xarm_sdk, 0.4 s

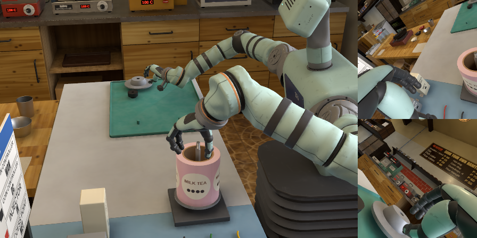R 560 -661 67, 45 -54 -71, 46 -55 70, 19, tips 13 24 105, 18 55 105, 4 56 105. L 439 332 303, -9 -15 -98, -86 50 1, 50, tips 13 -8 105, 18 -71 105, 4 -70 105. Base. Camera 501 1094 776, -4 -89 -46, -100 5 -1
right.set_servo_cartesian([559.7, -660.8, 67.4, 135.4, -0.1, 40.0])
right.set_gripper_position(201)
right.move_thumb(12.6, 23.7, 104.6)
right.move_index(17.7, 55.0, 105.2)
right.move_middle(3.6, 55.6, 105.3)
left.set_servo_cartesian([439.2, 332.0, 303.2, 179.7, -10.1, -120.2])
left.set_gripper_position(524)
left.move_thumb(12.8, -8.2, 104.6)
left.move_index(17.7, -70.6, 105.4)
left.move_middle(3.5, -70.5, 105.1)
base.move(0.0, 0.0, 0.0)

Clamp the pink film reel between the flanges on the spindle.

right.set_servo_cartesian([563.8, -666.6, 35.2, 136.1, -0.1, 40.0])
right.set_gripper_position(200)
right.move_thumb(12.9, 23.5, 104.8)
right.move_index(17.6, 55.1, 105.2)
right.move_middle(3.7, 55.9, 105.4)
left.set_servo_cartesian([439.2, 332.0, 303.1, 179.7, -10.1, -120.2])
left.set_gripper_position(529)
left.move_thumb(13.1, -7.8, 104.6)
left.move_index(17.7, -70.7, 105.7)
